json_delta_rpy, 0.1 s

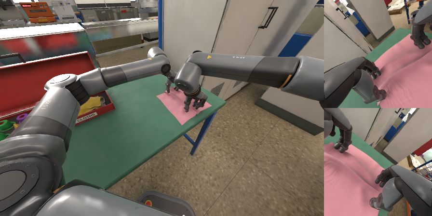R 537 -31 28, -6 5 -100, 73 -67 -7, 42, tips 17 18 124, 26 76 124, 6 76 124, -13 41 66. L 664 91 28, -6 4 -100, -74 67 7, 42, tips 17 -18 123, 26 -76 125, 6 -76 124, -13 -40 67. Base. Head 14 46. Camera 128 20 418, 68 17 -72, 25 -97 0

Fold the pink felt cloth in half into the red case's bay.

{"right": {"position": {"x": 0.5, "y": -0.2, "z": -0.5}, "rotation": {"roll": 0.5, "pitch": 0.5, "yaw": 0.0}}, "left": {"position": {"x": 0.0, "y": -0.2, "z": -0.5}, "rotation": {"roll": 0.5, "pitch": 0.5, "yaw": 0.0}, "grip": 0.44}}
